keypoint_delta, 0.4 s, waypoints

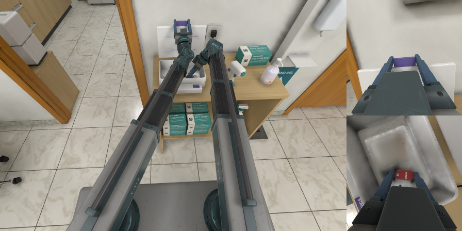R 102 663 764, -42 89 19, 42 0 91, 55. L 44 404 870, -5 -20 98, 100 0 5, 60. Camera 1539, 0 82 57, 100 0 0

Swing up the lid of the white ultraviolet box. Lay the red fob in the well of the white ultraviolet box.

R499501500494500484508500515 L499500500496499500505499500
